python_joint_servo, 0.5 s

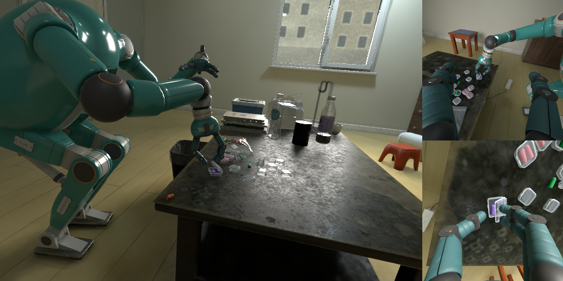R joints 86 58 -49 108 -124 86 -132, 579 -156 51, 23 6 -97, 94 25 23, 23, tips 0 -20 145, 12 19 146, -12 20 146. L joints 59 51 16 114 -64 81 -129, 502 149 326, 4 -97 -24, -100 -5 4, 126, tips 0 75 145, 12 -74 147, -12 -74 147. Torso joints 136. Camera 577 -879 337, 0 96 -29, 100 2 7
right.servo_j([1.501, 1.017, -0.854, 1.891, -2.161, 1.493, -2.298])
right.gripper.move(0.023)
right.move_thumb(0.000, -0.020, 0.145)
right.move_index(0.012, 0.019, 0.146)
right.move_middle(-0.012, 0.020, 0.146)
left.servo_j([1.031, 0.889, 0.283, 1.990, -1.112, 1.407, -2.258])
left.gripper.move(0.126)
left.move_thumb(0.000, 0.075, 0.145)
left.move_index(0.012, -0.074, 0.147)
left.move_middle(-0.012, -0.074, 0.147)
torso.move(0.136)

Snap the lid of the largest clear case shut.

right.servo_j([1.457, 1.031, -0.869, 1.918, -2.189, 1.459, -2.294])
right.move_index(0.012, 0.019, 0.147)
